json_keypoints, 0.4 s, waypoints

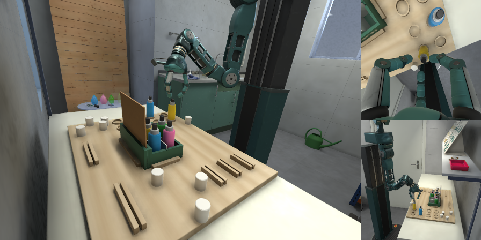R 364 25 1006, 7 4 -100, -60 -80 -7, 43, tips 0 -30 152, 26 15 152, -26 15 152. Base. Camera 536 728 1158, -27 -89 -35, -96 27 8
{"arm": {"points": [355.9, 20.6, 1125.2, 383.3, 50.1, 1007.8, 345.3, -0.1, 1003.3], "thumb": [0.0, -29.8, 152.2], "index": [25.9, 14.9, 152.3], "middle": [-25.9, 15.0, 152.5]}, "base": [0.0, 0.0, 0.000]}

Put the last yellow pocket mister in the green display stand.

{"arm": {"points": [355.1, 14.2, 1067.3, 381.9, 42.9, 949.5, 343.7, -7.4, 945.6], "thumb": [0.0, -29.2, 152.2], "index": [25.7, 15.5, 152.3], "middle": [-26.0, 15.1, 152.4]}}
